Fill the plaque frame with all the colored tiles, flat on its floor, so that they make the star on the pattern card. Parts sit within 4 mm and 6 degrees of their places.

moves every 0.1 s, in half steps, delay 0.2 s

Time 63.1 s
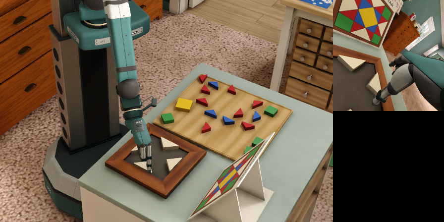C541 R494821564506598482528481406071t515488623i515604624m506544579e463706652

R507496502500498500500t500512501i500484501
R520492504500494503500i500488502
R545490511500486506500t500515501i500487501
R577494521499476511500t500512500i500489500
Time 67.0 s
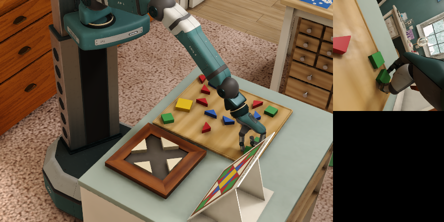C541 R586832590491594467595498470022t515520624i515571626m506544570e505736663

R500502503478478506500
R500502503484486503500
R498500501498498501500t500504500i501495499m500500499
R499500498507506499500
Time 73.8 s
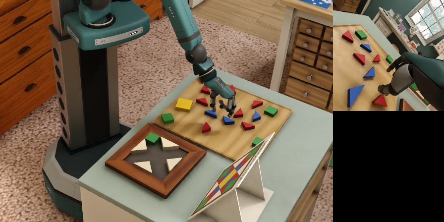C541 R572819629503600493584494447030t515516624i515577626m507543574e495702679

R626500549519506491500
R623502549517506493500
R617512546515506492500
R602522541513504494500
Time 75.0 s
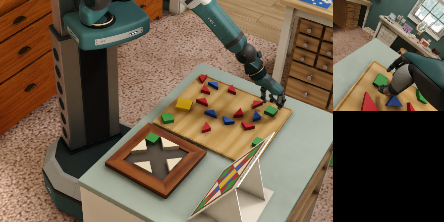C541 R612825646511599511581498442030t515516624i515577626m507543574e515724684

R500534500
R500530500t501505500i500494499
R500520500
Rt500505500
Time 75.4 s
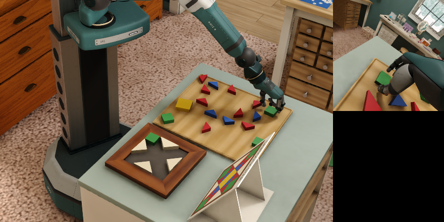C541 R612831646511599511581498442028t515516624i515576626m507543574e516728684

Rt500504500i500498500
Rt500502500
Rt500504500i500496500m500500497
Rt500503499
Rt500505499i500494499m500500497
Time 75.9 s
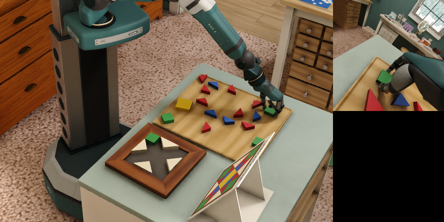C541 R612832646511599511581497442022t515520624i515572625m507543573e516729684

Rt500505499m500500497
R500500500494492505500m500500497
R501500502487480509500m500500497
R503500503481470512500m500500497
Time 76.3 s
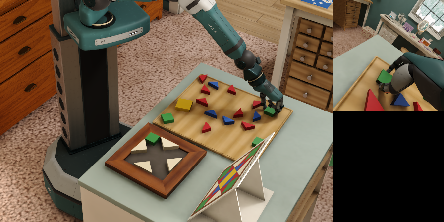C541 R612832646509599510582498443022t515521624i515571625m507543569e516729684

R502500506477464513500
R502500506474462512500
R501500504472460511500
R500502506470460508500
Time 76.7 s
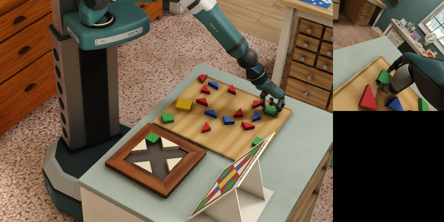C541 R612832646501600495594498465022t515521624i515571625m507543566e517730685

R500502506470462505500
R498502507470462505500
R498502507469464504500
R498502507467464499500
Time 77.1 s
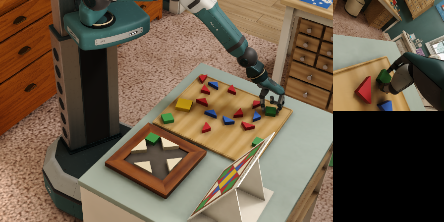C541 R612832646500596474600498493021t515521624i515571625m507543566e517729686

R497504505466466498500
R497504505470472497500
R497502503476478497500
R498500501490492498500
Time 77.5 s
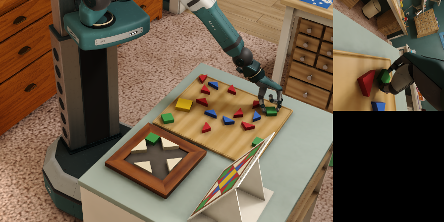C541 R612832646510588453599498517021t515521624i515571625m507543566e517727688

R500500500504504502500
R502500499
hold
hold
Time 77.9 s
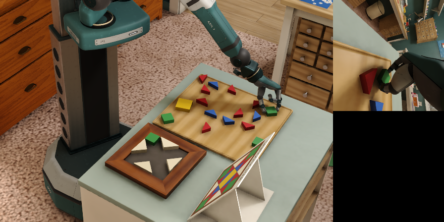C541 R612832646511587452598498519021t515521624i515571625m507543566e517727688

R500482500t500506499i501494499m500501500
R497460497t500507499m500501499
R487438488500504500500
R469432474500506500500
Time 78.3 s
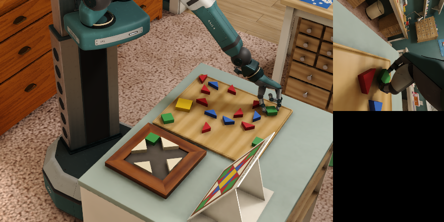C541 R612829646511587452598498519022t515521624i515571625m507544566e516724688

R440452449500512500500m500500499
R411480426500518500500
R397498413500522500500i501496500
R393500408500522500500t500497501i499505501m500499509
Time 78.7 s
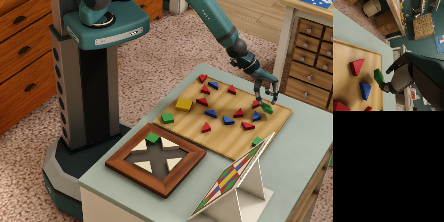C541 R600819637507587451599498511014t515526623i516566624m507544565e509714685

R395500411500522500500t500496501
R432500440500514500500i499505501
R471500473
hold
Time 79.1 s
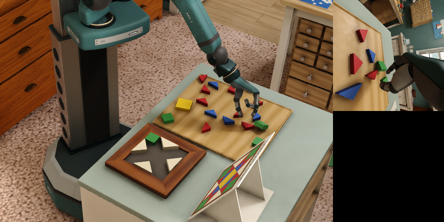C541 R581819621501587451600497497018t515523624i515571625m507543573e502709678

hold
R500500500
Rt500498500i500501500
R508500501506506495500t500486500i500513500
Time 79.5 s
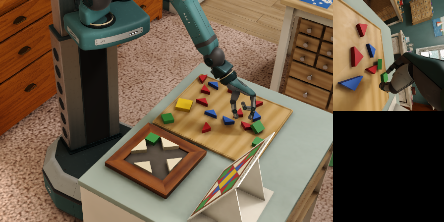C541 R581819620501587451600497497019t515523624i515571626m507543574e501709678

R517502498515516490500t500485500i500514500
R533504498525528483500
R544508499534536475500
R551508498539542471500
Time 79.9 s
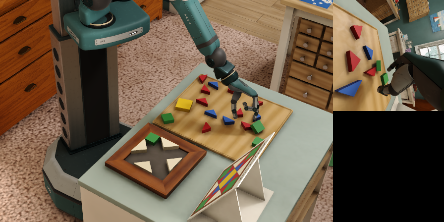C541 R584820621502591459599492486039t515510624i515584626m507543574e503711678

R550508499540544470500
R544506499536538474500
R534506499528530481500
R520504498516518488500
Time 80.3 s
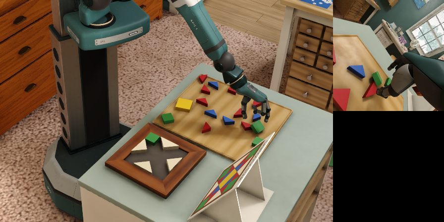C541 R596822621513598486586482452041t515508624i515585626m507543574e506717676

hold
hold
R500508503499500498500
R501518502
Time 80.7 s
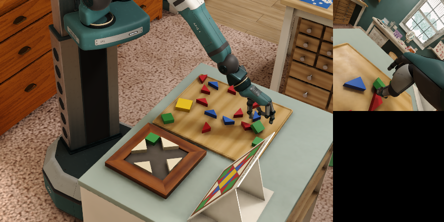C541 R597822621516598490582481446041t515508624i515585626m507543574e507719676

R500524500
R500520500
R503514495
R508504491
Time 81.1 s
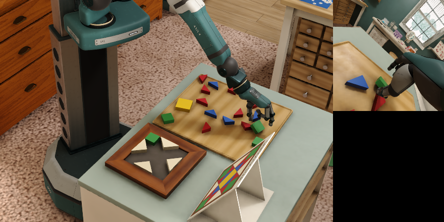C541 R598826622516598490582481446041t515508624i515585626m507543574e508722675

R511500485
R509500486
R511500488
R508498491
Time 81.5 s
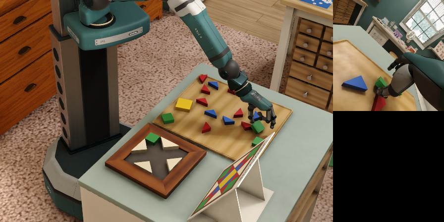C541 R599827619516598489582481446041t515508624i515585626m507543574e509724674

R505498493
hold
hold
hold
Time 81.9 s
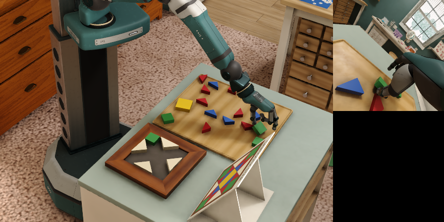C541 R601827618516598489582481446041t515508624i515585626m507543574e509726674

R498486501
R498472504
R498462504
R498464501
R500478500
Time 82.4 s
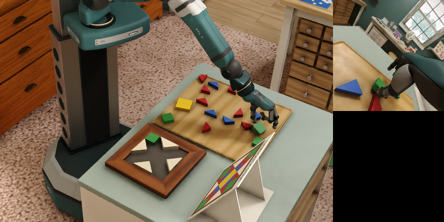C541 R601823618516598489582480446041t515508624i515585626m507543574e508722675

hold
hold
hold
R491512505
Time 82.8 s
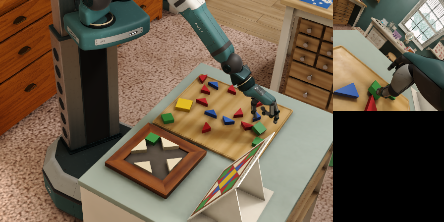C541 R601820618516598489582481446041t515508624i515585626m507543574e508720675

R487526509
R489536509
R497536503
R503524497
R506508492502502499500
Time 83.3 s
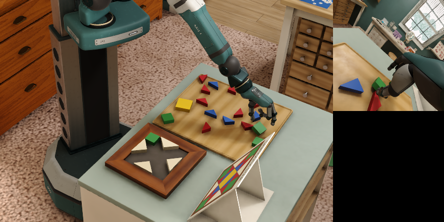C541 R599825620516598489582481446041t515508624i515585626m507543574e508723675

R508500491
R509498489
R509498489
R506500492
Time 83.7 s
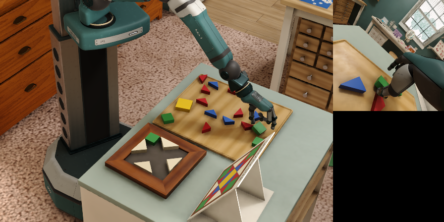C541 R600827618516598490581481445041t515508624i515585626m507543574e509725674

hold
hold
hold
R498486501
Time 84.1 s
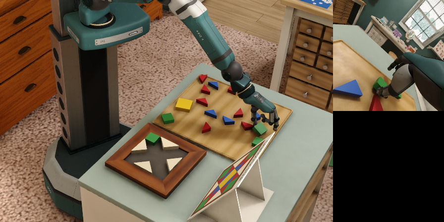C541 R601827617516598490581481445041t515508624i515585626m507543574e509726674

R497472503
R497464503
R498464501
R500478500
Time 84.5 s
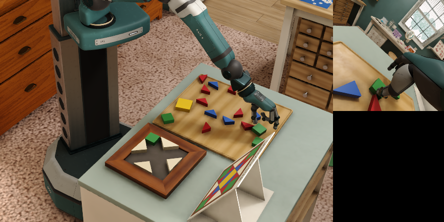C541 R601823618516598490581481445041t515508624i515585626m507543574e508723674

hold
hold
R499504490500502500500
R499510477
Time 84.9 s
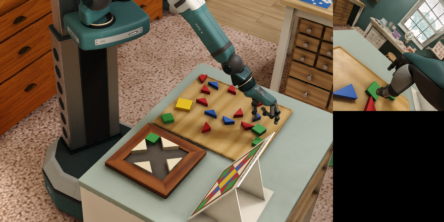C541 R601820618516598490581481445041t515508624i515585626m507543574e508721675

R497520460500504500500
R496526450500506500500
R497526457500506500500
R498520470
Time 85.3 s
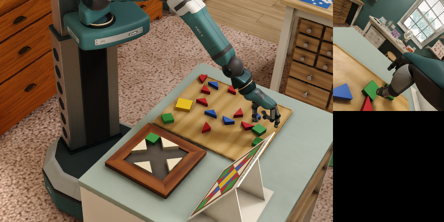C541 R601823611516598489580481443041t515508624i515585626m507543574e508726671

R498510486
hold
hold
hold
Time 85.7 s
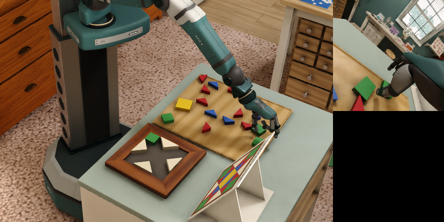C541 R600826607516598489579481442041t515508624i515585626m507543574e508730670

R502510499
R502518499
R499524498
R500520500
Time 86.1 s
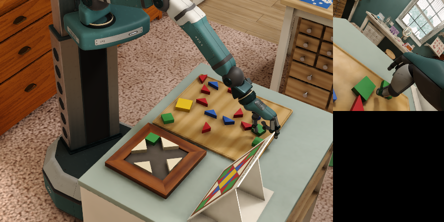C541 R601828607515598489579481442041t515508624i515585626m507543574e509732669

R508512503500498500500
R519504510
R526500514500496500500
R529498515500496500500
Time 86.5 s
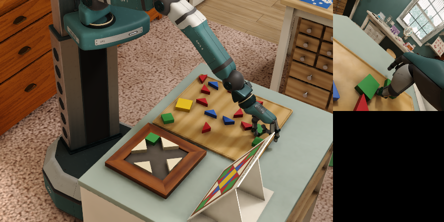C541 R602831607515598489579481442041t515508624i515585626m507543574e510735669

R527500516500496500500
R526500517500496500500
R520500517500496500500
R515500514
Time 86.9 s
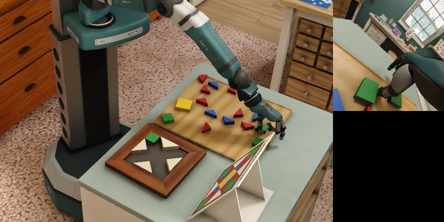C541 R608830611516598490581481445041t515508624i515585626m507543574e512738671

hold
hold
hold
R499482498
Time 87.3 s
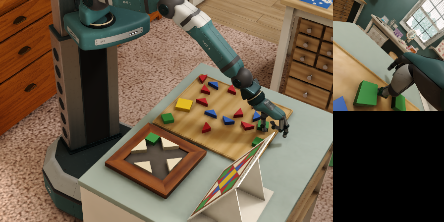C541 R610830612516598490582481446041t515508624i515585626m507543574e513738672

R497466500497498503500t500507500i500496500
R492458512492486512500
R484464530486472523500i500496500
R477480547481462530500t500504500i500496500
R474498555481458533500t500501500i500498500
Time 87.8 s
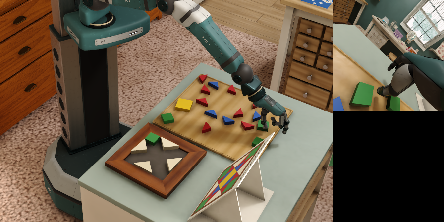C541 R608824615509599485588485455033t515514624i515582626m507543574e512731673

R474510552487468525500t501505500i501494500m500500498
R478514538495482512500t501500500i500498500m499500500
R487510522500494506500t501505500i501493499m500500499
Rt500499500i500501500m500500502
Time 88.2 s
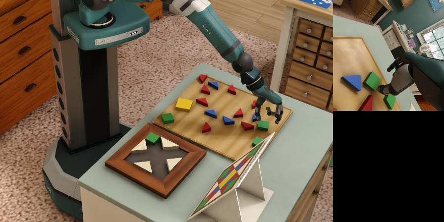C541 R603824623498597476597496476029t515517624i515577626m507543573e511725677

hold
Rm500500501
R500502500
R500514500
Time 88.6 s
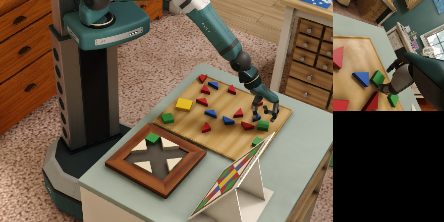C541 R601825625496597476597498477029t515517624i515577626m506543574e511724678

R500528500
R500534500
R500532500t500505500i500494500
R500518500
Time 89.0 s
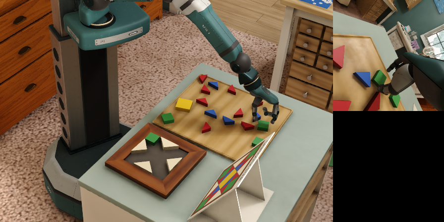C541 R602829625496597477597498477029t515516624i515577626m506543574e512727677

Rt500505500i500494500
Rt500502500i500497499
Rt500505500i500494499m500500497
Rt500505499
